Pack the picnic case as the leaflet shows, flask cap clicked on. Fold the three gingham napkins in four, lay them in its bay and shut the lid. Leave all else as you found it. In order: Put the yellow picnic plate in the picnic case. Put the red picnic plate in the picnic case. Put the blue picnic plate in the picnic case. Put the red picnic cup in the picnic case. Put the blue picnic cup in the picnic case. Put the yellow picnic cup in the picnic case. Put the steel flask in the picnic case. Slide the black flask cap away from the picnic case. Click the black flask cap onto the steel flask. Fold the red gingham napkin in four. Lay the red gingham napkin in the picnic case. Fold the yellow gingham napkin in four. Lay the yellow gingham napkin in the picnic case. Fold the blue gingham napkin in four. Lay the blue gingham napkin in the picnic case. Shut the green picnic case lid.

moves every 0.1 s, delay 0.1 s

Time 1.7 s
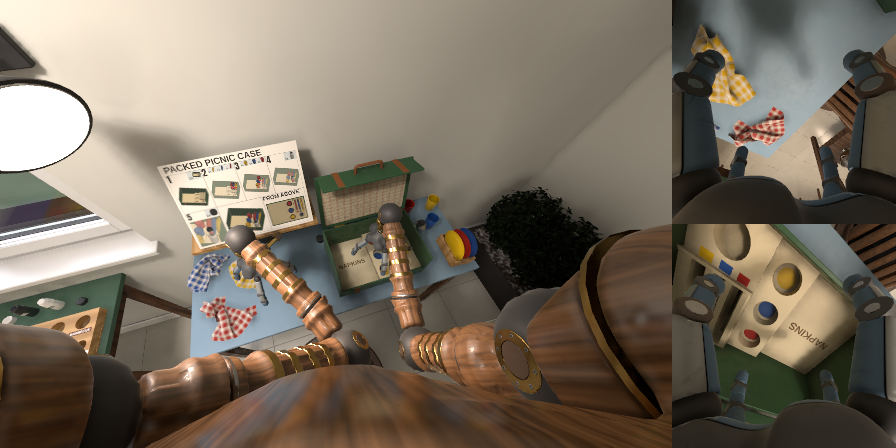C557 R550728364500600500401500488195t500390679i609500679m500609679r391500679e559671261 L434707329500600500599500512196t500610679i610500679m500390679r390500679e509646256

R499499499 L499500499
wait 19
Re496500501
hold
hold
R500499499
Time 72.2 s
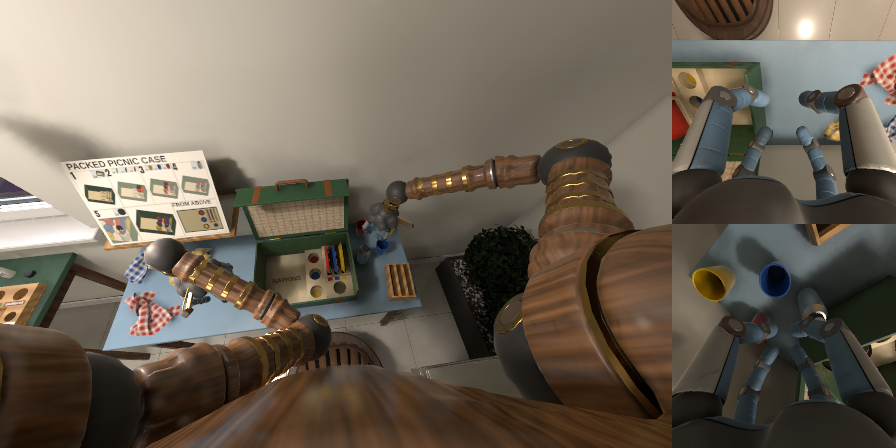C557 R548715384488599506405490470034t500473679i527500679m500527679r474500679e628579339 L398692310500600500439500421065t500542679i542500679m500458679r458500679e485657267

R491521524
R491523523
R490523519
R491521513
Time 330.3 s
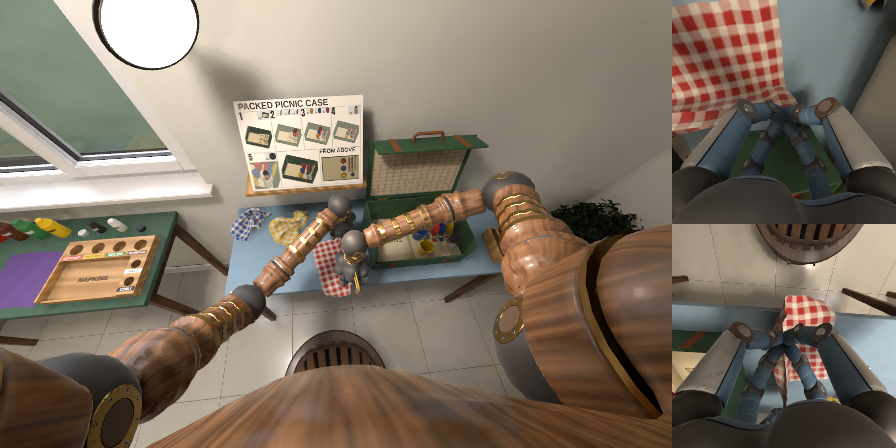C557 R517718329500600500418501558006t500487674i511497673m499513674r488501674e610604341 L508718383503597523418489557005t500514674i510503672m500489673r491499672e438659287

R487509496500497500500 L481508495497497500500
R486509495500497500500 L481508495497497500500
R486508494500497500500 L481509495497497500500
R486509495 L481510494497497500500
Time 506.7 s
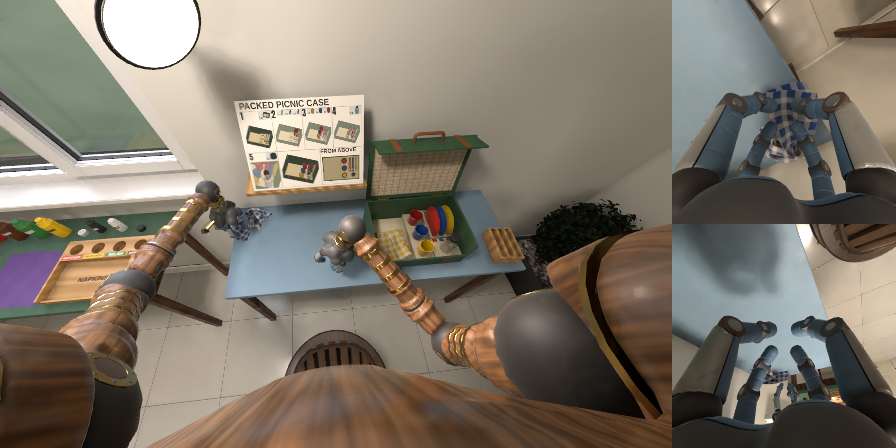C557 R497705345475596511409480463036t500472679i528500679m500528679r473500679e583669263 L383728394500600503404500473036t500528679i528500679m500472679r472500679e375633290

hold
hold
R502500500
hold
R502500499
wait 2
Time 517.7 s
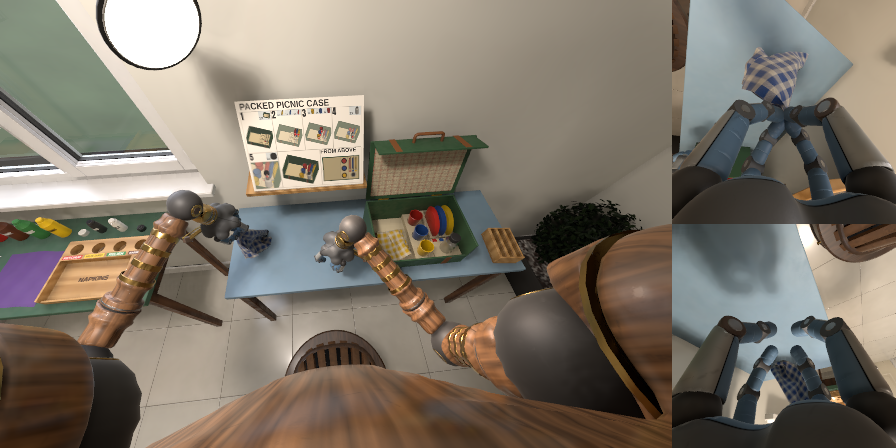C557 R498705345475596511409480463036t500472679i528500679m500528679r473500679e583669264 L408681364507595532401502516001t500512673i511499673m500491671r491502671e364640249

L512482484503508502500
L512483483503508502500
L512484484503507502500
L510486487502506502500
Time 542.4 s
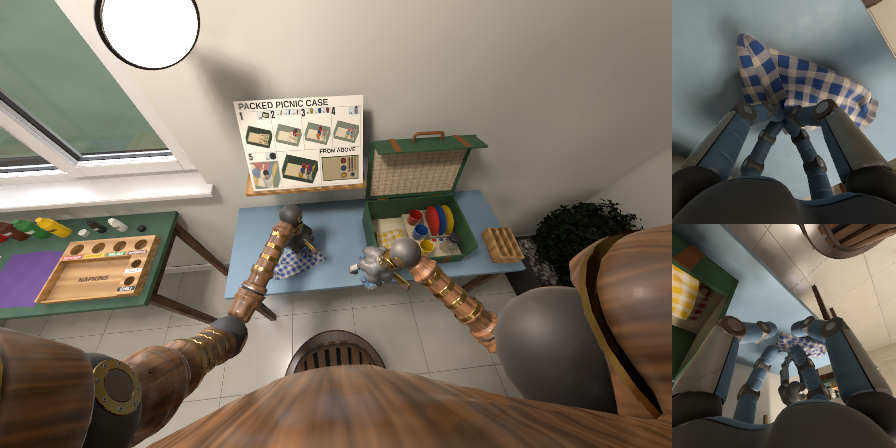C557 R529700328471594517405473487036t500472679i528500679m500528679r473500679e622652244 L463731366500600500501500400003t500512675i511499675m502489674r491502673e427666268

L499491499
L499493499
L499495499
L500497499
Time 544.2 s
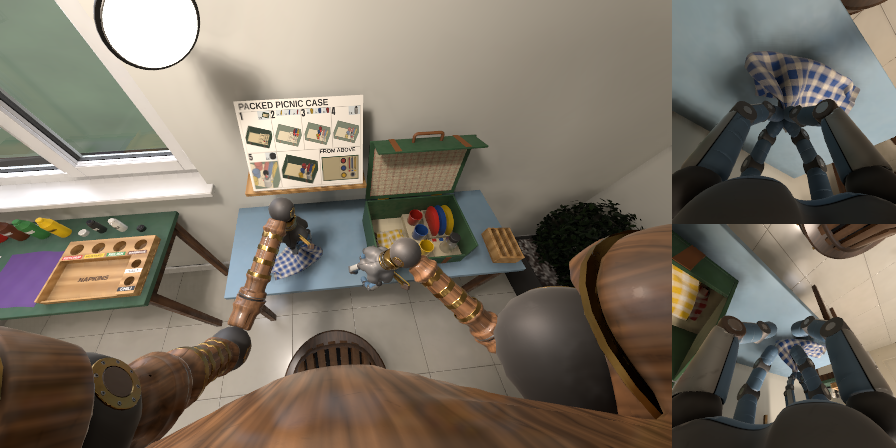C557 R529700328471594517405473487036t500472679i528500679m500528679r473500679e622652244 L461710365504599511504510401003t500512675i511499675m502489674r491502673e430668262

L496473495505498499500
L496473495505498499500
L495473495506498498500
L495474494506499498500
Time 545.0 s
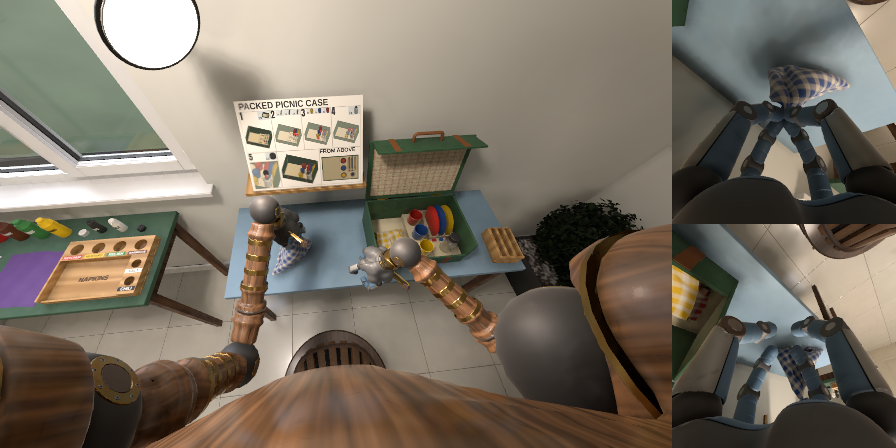C557 R529700328471594517405473487036t500472679i528500679m500528679r473500679e622652244 L459689362507596526510526404003t500511675i511499675m502489674r491501673e437670253

L497489498
L498493498501500500500
L499496498501500500500
hold
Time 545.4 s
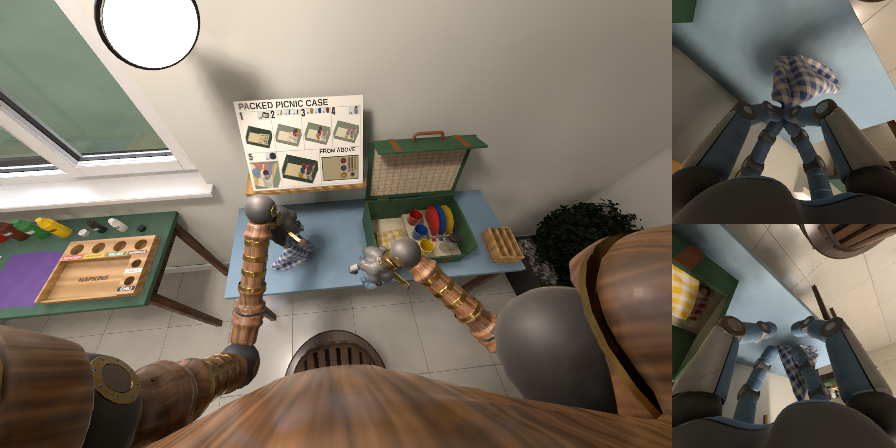C557 R529700328471594517405473487036t500472679i528500679m500528679r473500679e622652244 L458684361508595529511529405003t500511675i511499675m502489674r491501673e437670253

hold
hold
hold
hold
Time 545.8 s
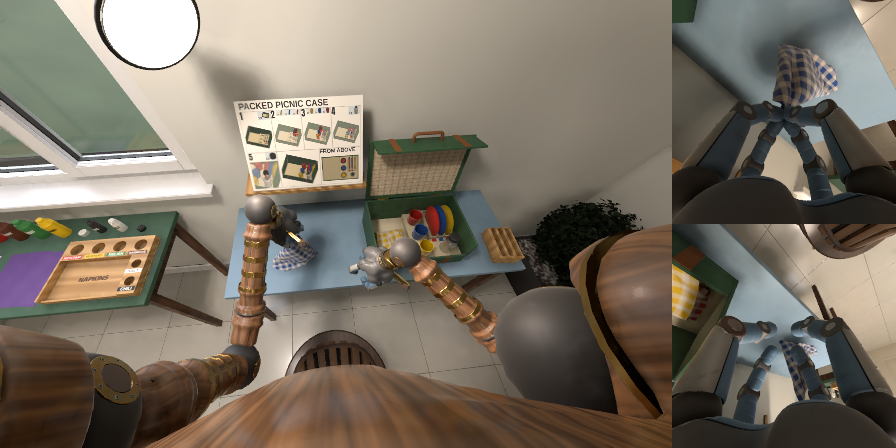C557 R529700328471594517405473487036t500472679i528500679m500528679r473500679e622652244 L458684361508595530511529405003t500511675i511499675m502489674r491501673e438670252

hold
hold
hold
hold
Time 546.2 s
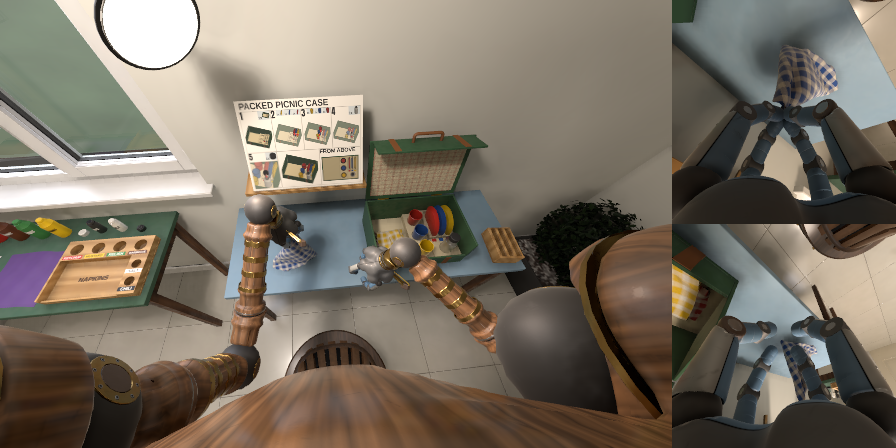C557 R529700328471594517405473487036t500472679i528500679m500528679r473500679e622652244 L458684361508595530511529405003t500511675i511499675m502489674r491501673e438670252

hold
hold
hold
hold
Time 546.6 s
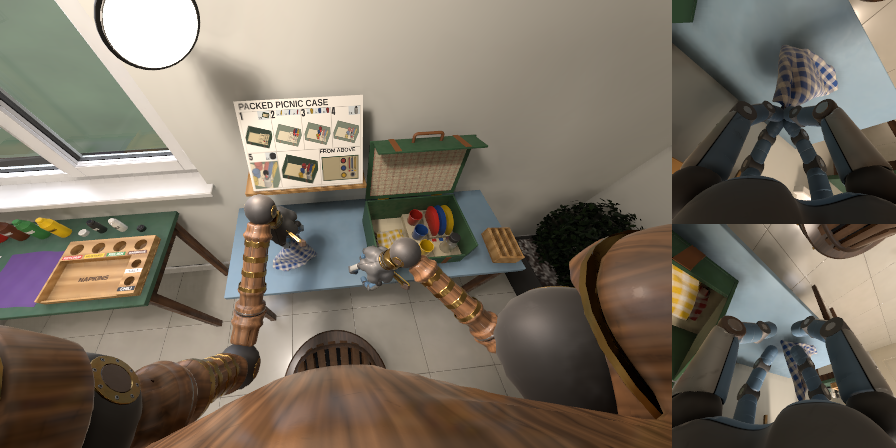C557 R529700328471594517405473487036t500472679i528500679m500528679r473500679e622652244 L458684361508595530511529405003t500511675i511499675m502489674r491501673e438670252

hold
hold
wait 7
Le504500500
hold
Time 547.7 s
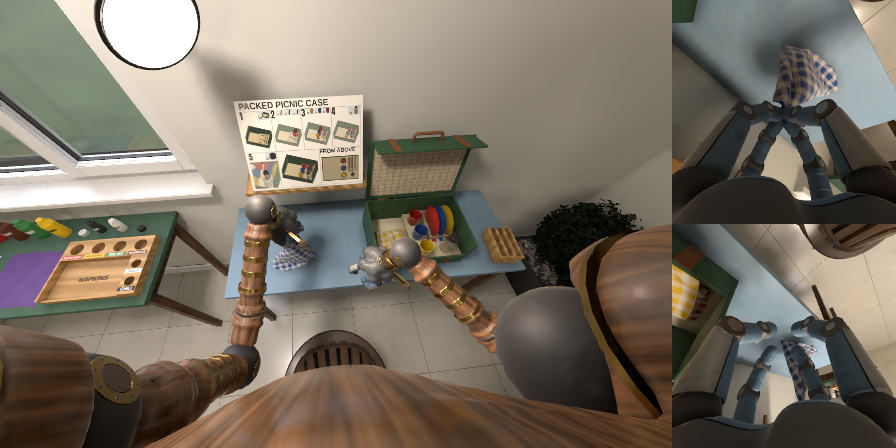C557 R529700328471594517405473487036t500472679i528500679m500528679r473500679e622652244 L458684361508595530511529405003t500511675i511499675m502489674r491501673e438670252

hold
hold
hold
Le504500500
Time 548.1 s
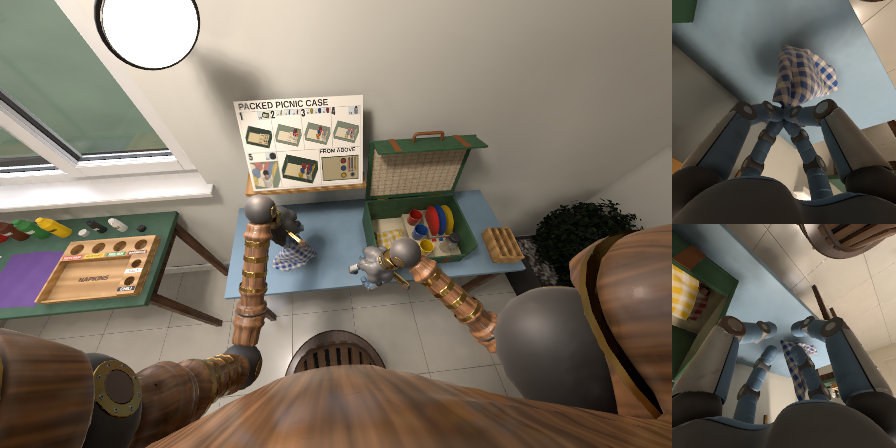C557 R529700328471594517405473487036t500472679i528500679m500528679r473500679e622652244 L458684361508595530511529405003t500511675i511499675m502489674r491501673e439670252

hold
hold
L499500496500499500500
L497501494
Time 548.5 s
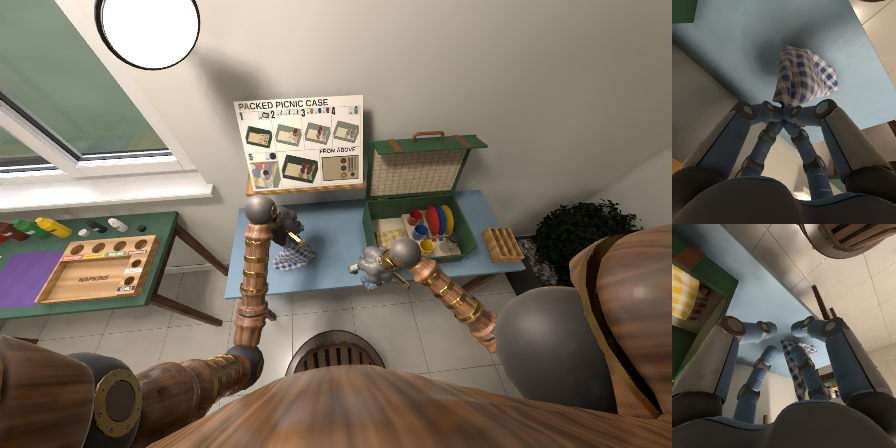C557 R529700328471594517405473487036t500472679i528500679m500528679r473500679e622652244 L458684361508595530511529405003t500511675i511499675m502489674r491501673e440670252

L498503491500499499500
L498504489499498499500
L497504487499497499500
L497505485499497498500
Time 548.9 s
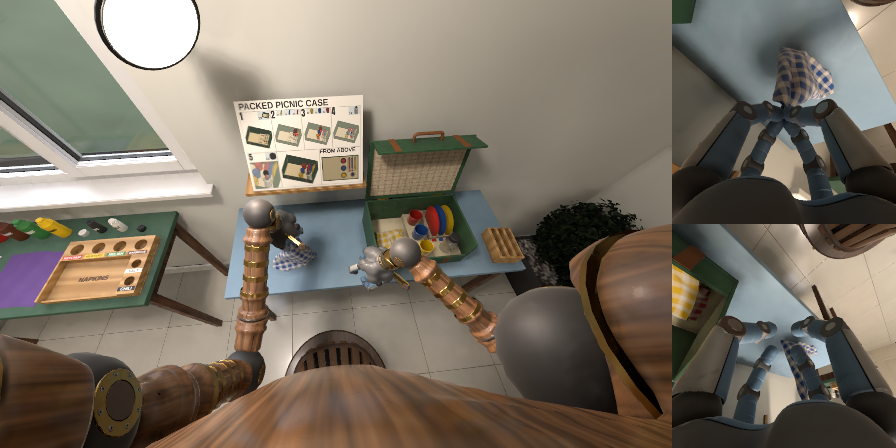C557 R529700328471594517405473487036t500472679i528500679m500528679r473500679e622652244 L457685358508595529513528405003t500511675i511499675m502489674r491501673e442671248

L497508482498497498500
L497510480497497498500
L496510480498496498500e505500481
L495511481498496498500
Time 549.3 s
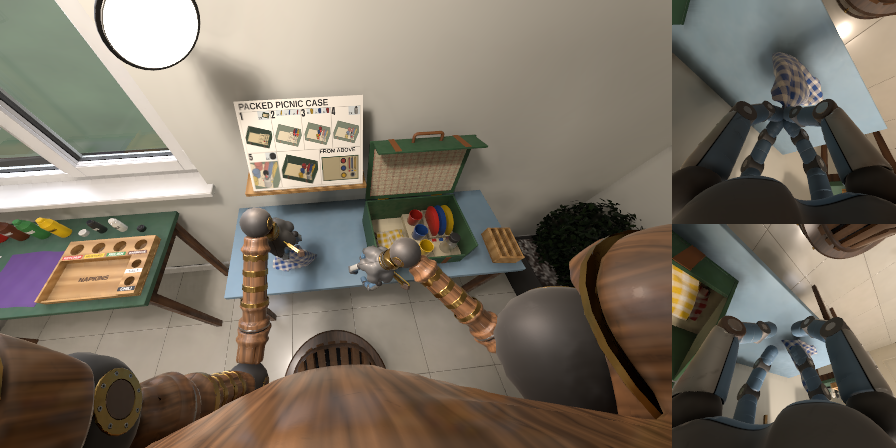C557 R529700328471594517405473487036t500472679i528500679m500528679r473500679e622652244 L456689351510596527519525405003t500511675i511499675m502489674r491501673e445671240

L495513482498496498500
L494514483497496498500
L495514482497496498500
L495515483498496498500
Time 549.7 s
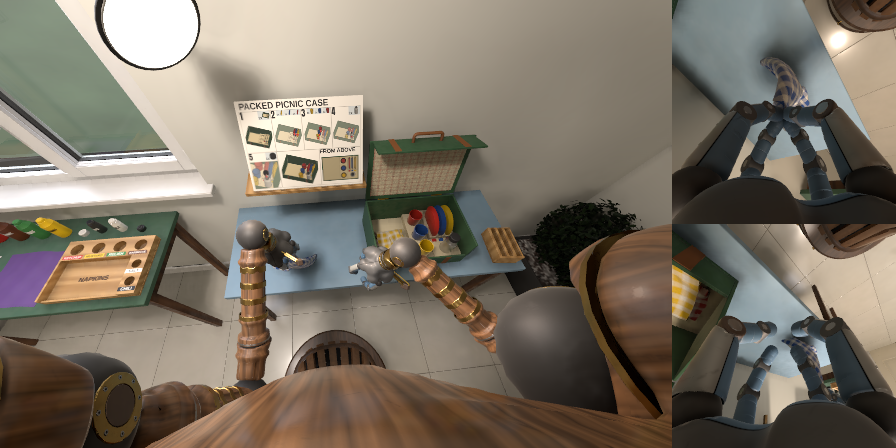C557 R529700328471594517405473487036t500472679i528500679m500528679r473500679e622652244 L454695343511596524525521406003t500511674i511499675m502489674r491501673e448671232

L495515484498497499500
L495515483497497499500
L495515483497496498500
L494515484498496498500
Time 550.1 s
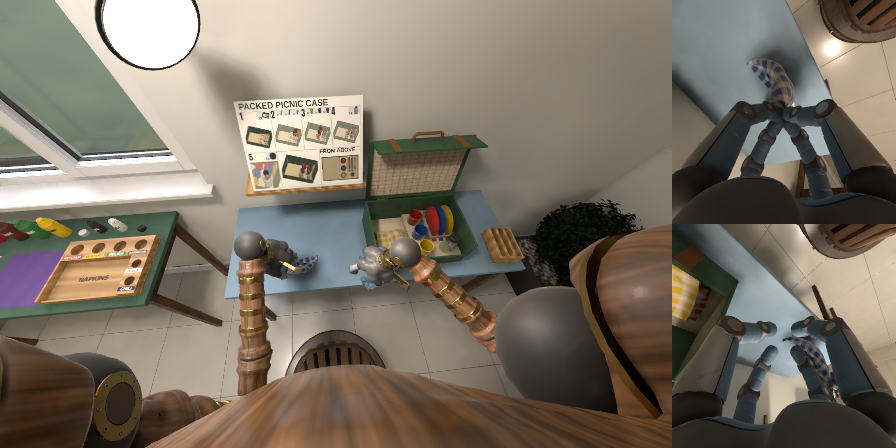C557 R529700328471594517405473487036t500472679i528500679m500528679r473500679e622652244 L452702336512597521531516406002t500511674i511499675m502489674r491501673e451670224

L495515485497496498500
L495516485497496498500
L495517486497497499500e498498488
L495517486497497499500e493499489
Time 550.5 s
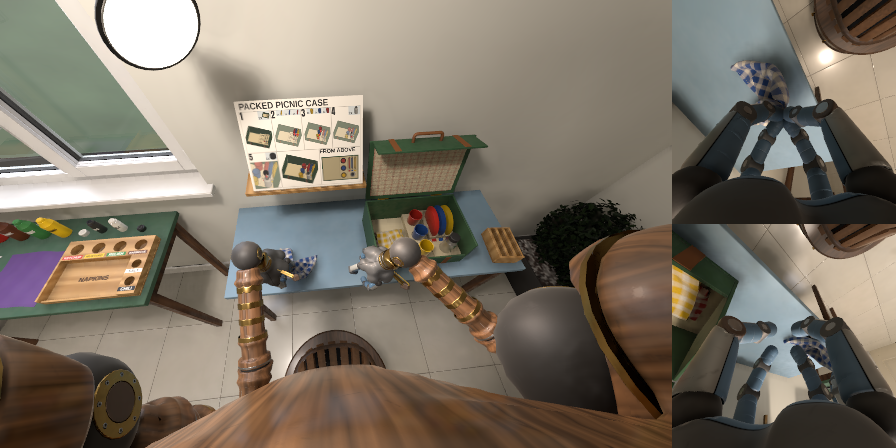C557 R529700329471594517405473487036t500472679i528500679m500528679r473500679e622652245 L450709329514597518537511408002t500511674i511499675m502489674r491501673e454669218

L495517486496496499500e497499491
L495518487496496499500
L495518488497497499500
L496517487497497499500
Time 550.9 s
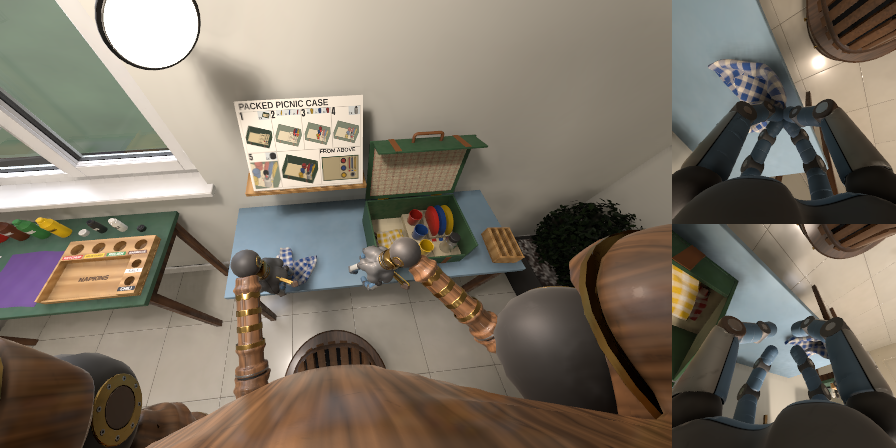C557 R529700329471594517405473487036t500472679i528500679m500528679r473500679e622652245 L448717324515598513542506409002t500511674i511499675m502489674r491501673e453668213

L496516488496497499500
L496514490497497499500e496500497
L496511492498498499500e493500496
L497509493498498499500e494500497
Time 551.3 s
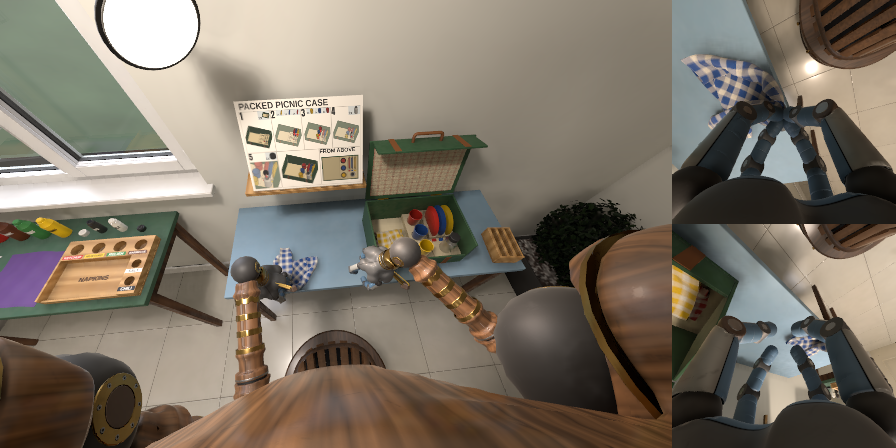C557 R529700329471594517405473487036t500472679i528500679m500528679r473500679e622652245 L447724319516598509546500411002t500511674i511499675m502489674r491501673e453667211

L497507494
L498505495499499500500
hold
hold
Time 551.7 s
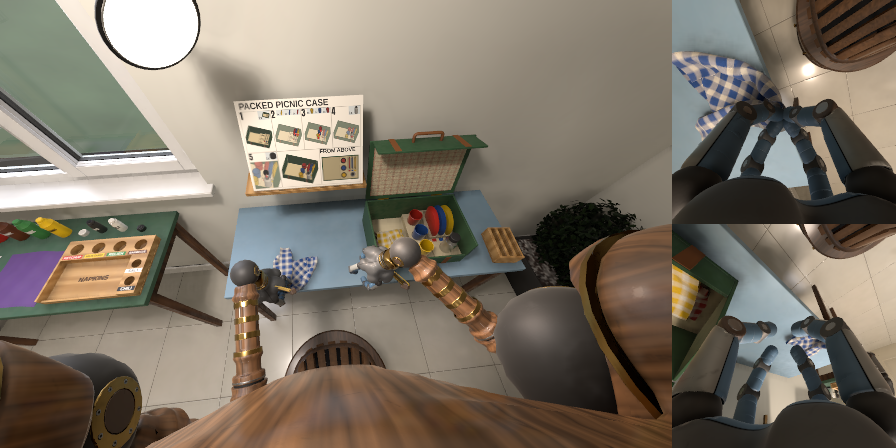C557 R529700329471594517405473487036t500472679i528500679m500528679r473500679e622652245 L446727317517598507548498412002t500511674i511499675m502489674r491501673e452667209

hold
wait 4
R497501500t500505500i494500500m500494500r505500500
R493502502500499499500
R489502503500498498500t500505500i494500500m500494500r506500500
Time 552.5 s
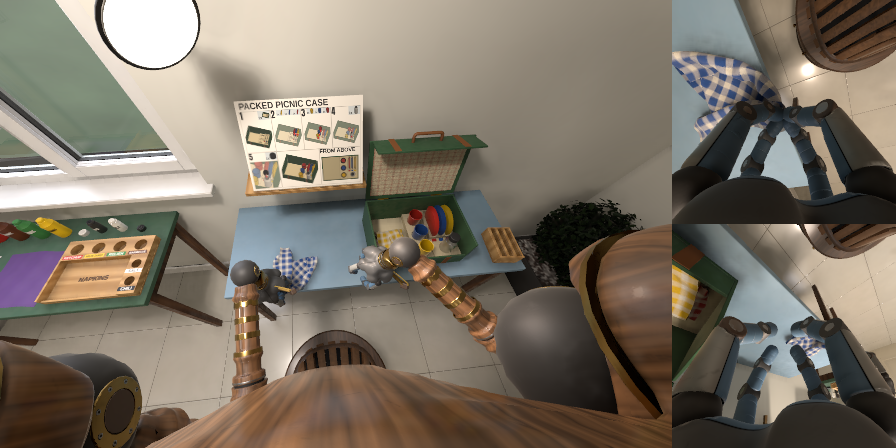C557 R528700329471594517405473487031t500475679i525500679m500526679r474500679e622653245 L446728316517598507548498412002t500511674i511499675m502489674r491501673e452667209

R486503504500498498500t500503499i495500498m500495498r505500498
R484505506499498497500t500508496i487500494m500488494r512500494
R480506507499497497500t500501500i497500499m500497499r503500499
R476507508500496496500t500504498i494500497m500494497r506500497e475513520
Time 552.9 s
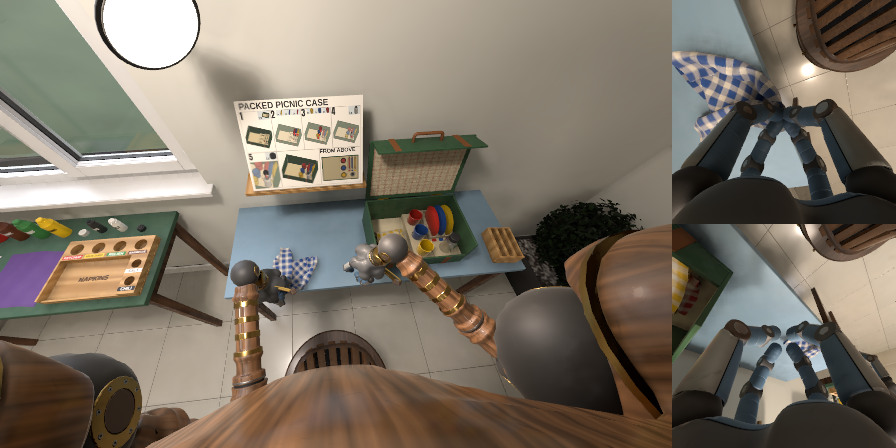C557 R522702332474595515404476484015t500482677i515500676m500516676r484500676e615657250 L446728316517598507548498412002t500511674i511499675m502489674r491501673e452667209

R474507509500496496500t500506497i492500495m500491495r508500495e471513521
R473508510499496496500t500498502i505500503m500505503r495500503
R473509510500496496500t500495503i508500504m500508504
R473508510500496496500
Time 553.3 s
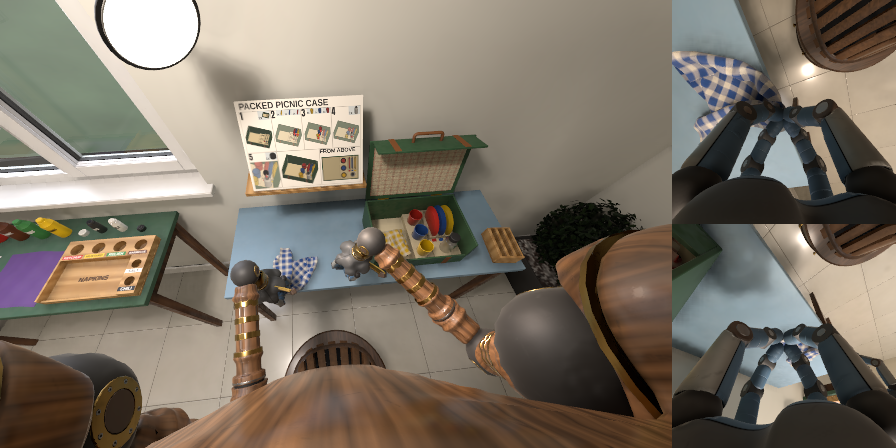C557 R512706336478597512404481478009t500485676i512500675m500513675r487500674e602663259 L446728316517598507548498412002t500511674i511499675m502489674r491501673e452667209

R473508510500496496500
R474510510499496496500r499500500
R476512510499496496500
R476514509500496496500e452508497
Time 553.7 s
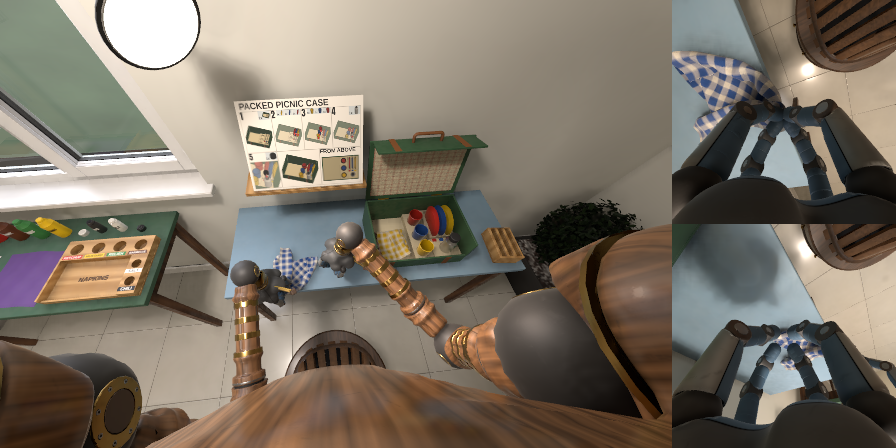C557 R501710341483598509405486472022t500479679i520500679m500521679r479500679e584668263 L446728316517598507548498412002t500511674i511499675m502489674r491501673e453667209

R477515509500495496500
R477514510499496496500
R477515510499496496500
R477515510499496496500
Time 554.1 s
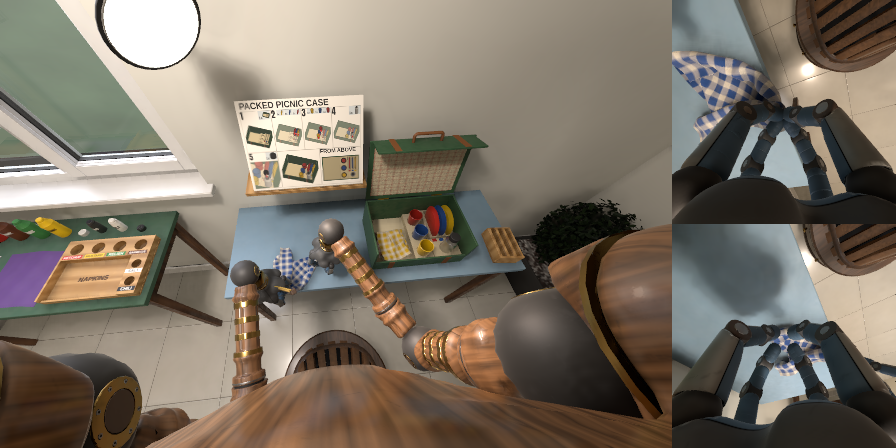C557 R489718346488599505407491465022t500479679i520500679m500521679r479500679e562671262 L446728316517598507548498412002t500511674i511499675m502489674r491501673e453667209

R478515511499496496500
R478516511500496496500
R480517510500496496500
R484518508500497497500
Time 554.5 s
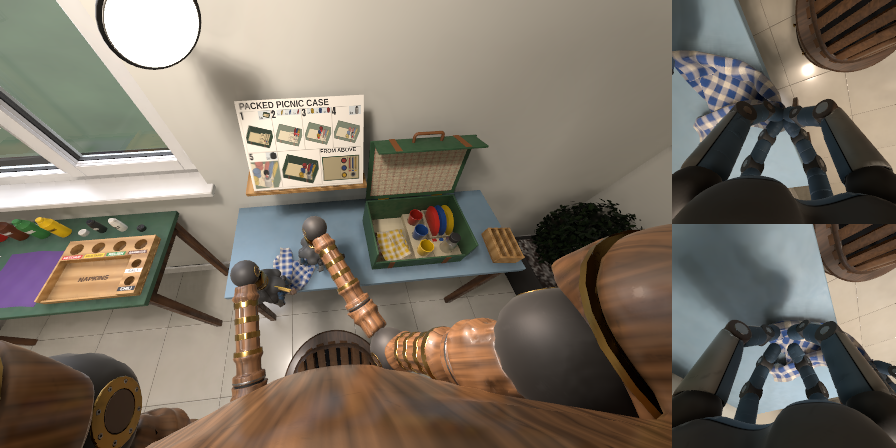C557 R480726350494600502409495459022t500479679i520500679m500521679r479500679e540669261 L446728316517598507548498412002t500511674i511499675m502489674r491501673e453667209

R489520507500498497500
R494521505500499498500
R497520502500499498500
R499517501
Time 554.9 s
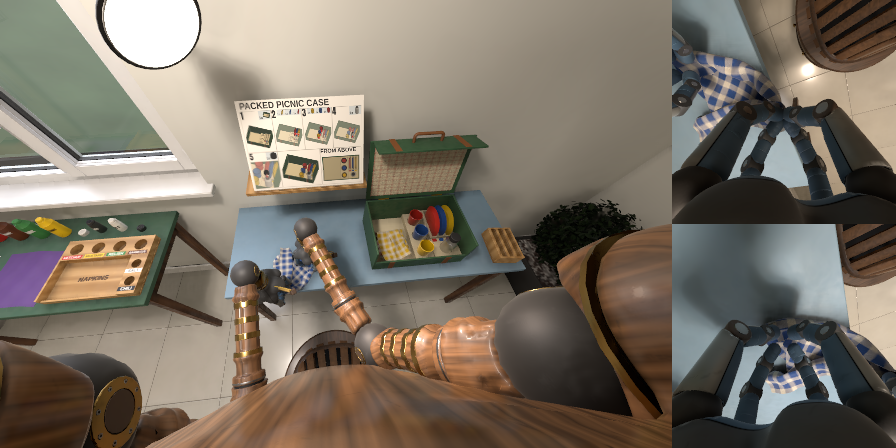C557 R475734353498600500410498456022t500479679i520500679m500521679r479500679e529666263 L446728316517598507548498412002t500511674i511499675m502489674r491501673e453667209

R500514500501500499500
R501511499
R501507500
R501503500500500500500
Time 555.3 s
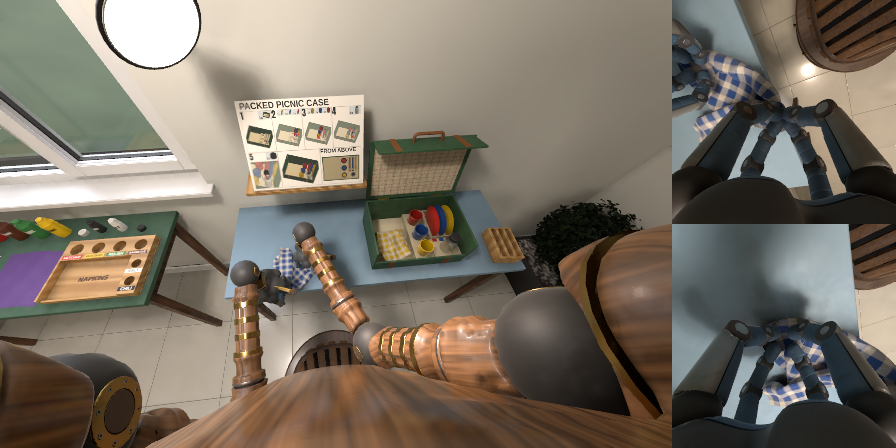C557 R474741353500600500410500456022t500479679i520500679m500521679r479500679e528666264 L446728316517598507548498412002t500511674i511499675m502489674r491501673e453667209

hold
hold
R501500499
hold
hold
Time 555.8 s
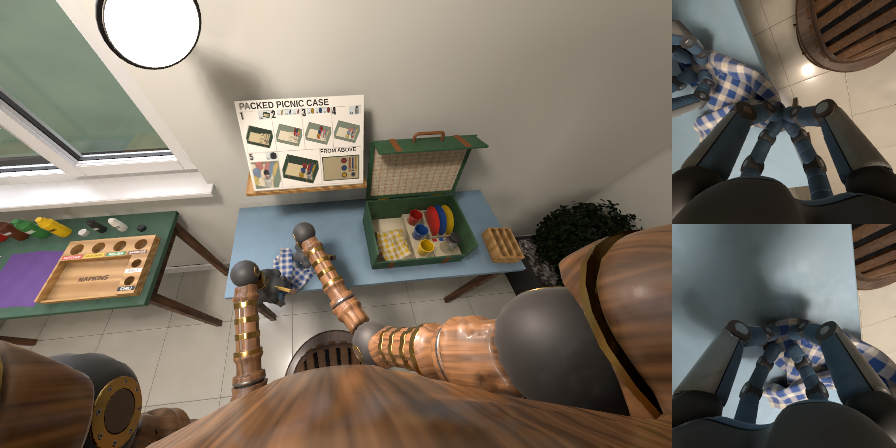C557 R474742353500600500410500456022t500479679i520500679m500521679r479500679e528666264 L446728316517598507548498412002t500511674i511499675m502489674r491501673e453667209

R502500499
Re496498499
hold
hold
hold
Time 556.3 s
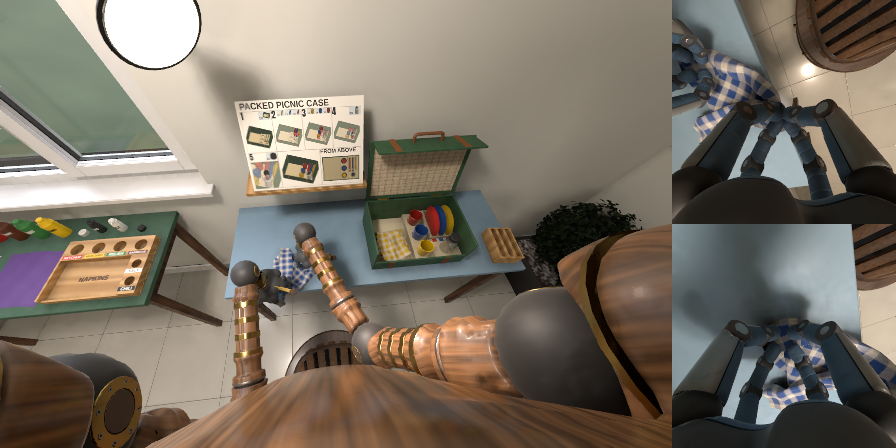C557 R475742353500600500410500456022t500479679i520500679m500521679r479500679e527665264 L446728316517598507548498412002t500511674i511499675m502489674r491501673e453667209

hold
R503499499
R505499498
R507499497
R509499496
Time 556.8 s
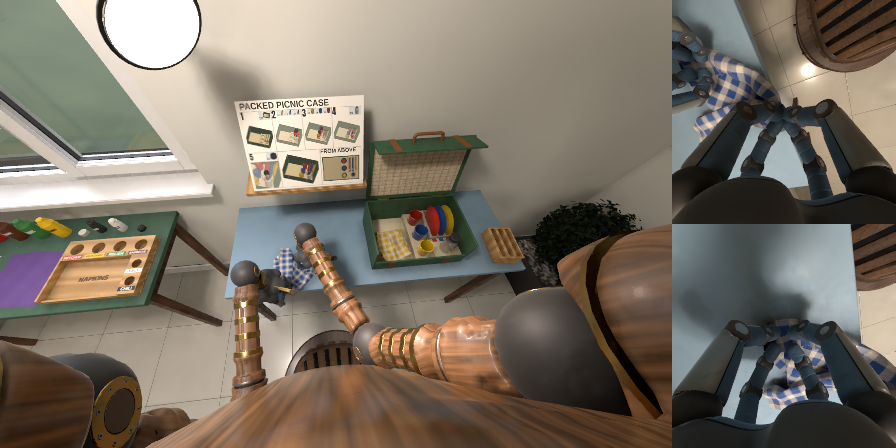C557 R476742353500600500410500456022t500479679i520500679m500521679r479500679e528666263 L446728316517598507548498412002t500511674i511499675m502489674r491501673e453667209

R511499496
R512500495
R513500495
R513499495
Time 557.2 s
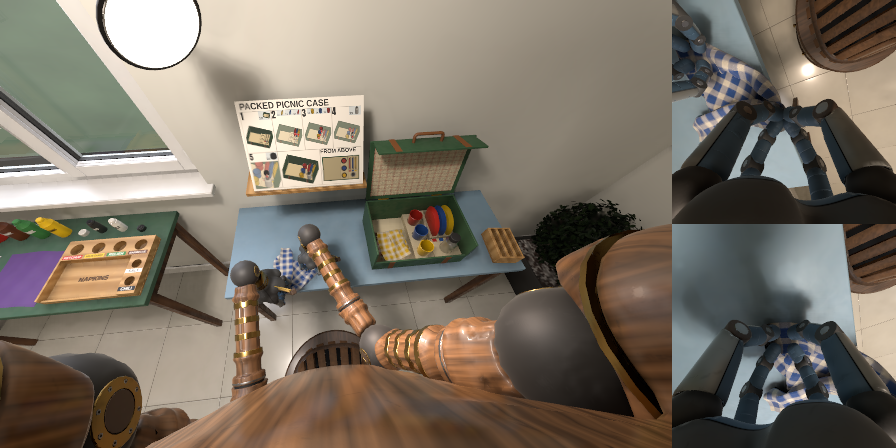C557 R479742352500600500410500456022t500479679i520500679m500521679r479500679e533667262 L446728316517598507548498412002t500511674i511499675m502489674r491501673e453667209

R513499495
R512500495
R511500495
R509499496
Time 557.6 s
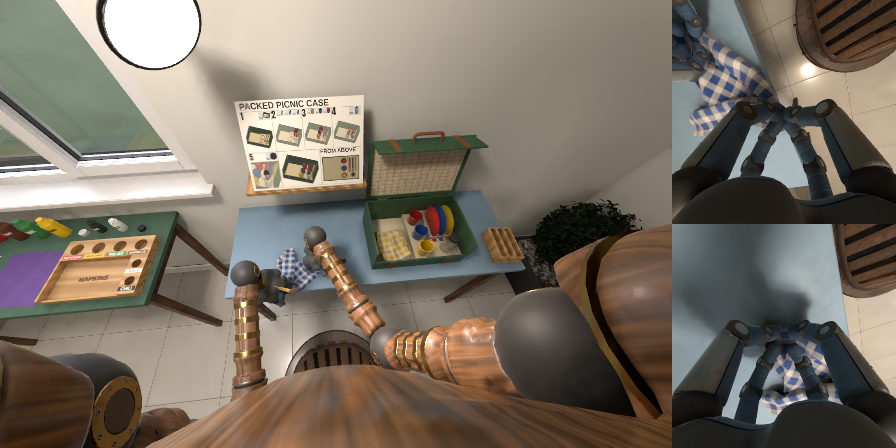C557 R484742350500600500410500456022t500479679i520500679m500521679r479500679e540669261 L446728316517598507548498412002t500511674i511499675m502489674r491501673e453667209

R507500497
R504500497
R503499498
hold
